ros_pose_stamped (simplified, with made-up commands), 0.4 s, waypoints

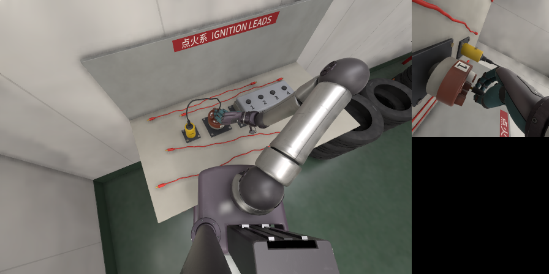R 488 76 135, 80 53 -27, -55 83 -1, 12, tips 15 34 125, 24 64 126, 6 58 126, -10 40 66, -22 39 60. Base. Camera 4 152 837, 43 -1 -90, -2 -100 0
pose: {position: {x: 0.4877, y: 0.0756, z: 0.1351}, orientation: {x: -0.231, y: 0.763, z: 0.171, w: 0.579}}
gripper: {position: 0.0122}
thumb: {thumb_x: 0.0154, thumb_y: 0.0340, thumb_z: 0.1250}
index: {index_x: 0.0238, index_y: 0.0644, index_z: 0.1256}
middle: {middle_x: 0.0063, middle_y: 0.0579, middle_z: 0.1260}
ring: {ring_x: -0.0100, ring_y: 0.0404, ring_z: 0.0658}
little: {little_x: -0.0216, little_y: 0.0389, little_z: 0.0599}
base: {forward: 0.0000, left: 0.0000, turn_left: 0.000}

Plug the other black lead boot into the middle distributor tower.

pose: {position: {x: 0.4873, y: 0.0761, z: 0.1350}, orientation: {x: -0.231, y: 0.763, z: 0.172, w: 0.579}}
gripper: {position: 0.0000}
thumb: {thumb_x: 0.0164, thumb_y: 0.0513, thumb_z: 0.1183}
index: {index_x: 0.0226, index_y: 0.0549, index_z: 0.1229}
middle: {middle_x: 0.0054, middle_y: 0.0499, middle_z: 0.1213}
ring: {ring_x: -0.0100, ring_y: 0.0404, ring_z: 0.0628}
little: {little_x: -0.0206, little_y: 0.0389, little_z: 0.0569}
base: {forward: 0.0002, left: 0.0002, turn_left: 0.000}
